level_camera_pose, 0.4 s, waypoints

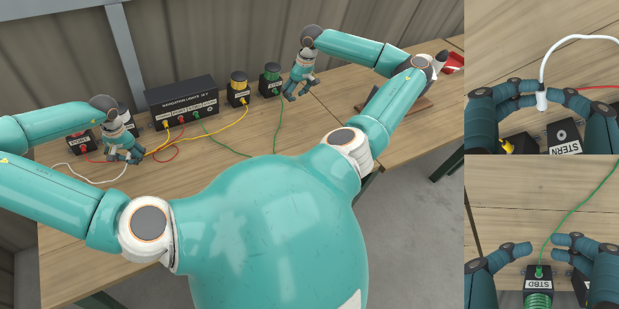R 252 684 814, -1 100 -1, -86 -1 -51, 23, tips 0 -20 129, 12 19 131, -12 19 130. L -316 734 546, 0 100 4, -100 0 7, 8, tips 0 13 128, 12 -10 129, -12 -12 130. Base. Camera 1614, 2 79 62, 100 -2 0
R563671454499600499414499449023t500500500i500500500m500500500 L421683387500600504400500507008t500500500i500500500m500500500 B500500500

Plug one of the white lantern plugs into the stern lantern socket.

L418687402498600505409500458000t500492495i500508496m500509496
